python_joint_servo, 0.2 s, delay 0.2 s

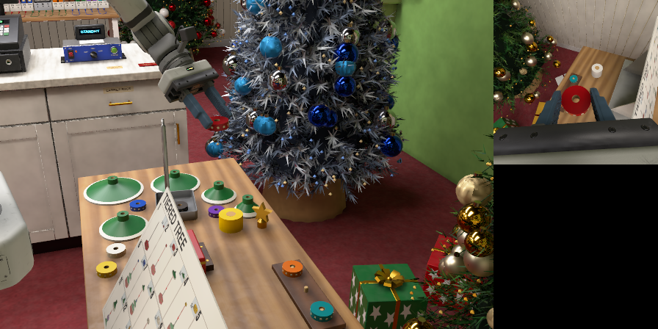R joints -11 20 120 -66 57 -46, 543 -82 1100, 23 -73 -64, -96 -27 -4, 44. Torso joints 572. Camera 83 -911 1429, 49 77 -41, 84 -54 0
arm.servo_j([-0.188, 0.354, 2.097, -1.155, 0.988, -0.806])
arm.gripper.move(0.044)
torso.move(0.572)

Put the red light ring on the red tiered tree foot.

arm.servo_j([-0.386, 0.176, 2.268, -1.143, 1.000, -0.823])
arm.gripper.move(0.035)
